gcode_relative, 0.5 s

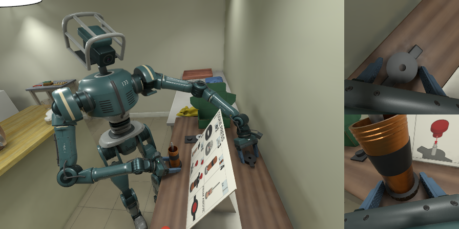R 373 123 15, 20 88 -43, 97 -23 0, 79. L 617 439 16, 41 -12 -90, -27 -96 0, 82. Base. Camera 919 -199 698, -73 47 -50, 60 79 -13

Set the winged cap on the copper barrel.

T1 G91 G1 X0.0 Y0.0 Z0.0 A0.0 B0.0 C0.0 S56.1
T2 G91 G1 X0.0 Y0.0 Z0.0 A0.0 B0.0 C0.0 S58.2
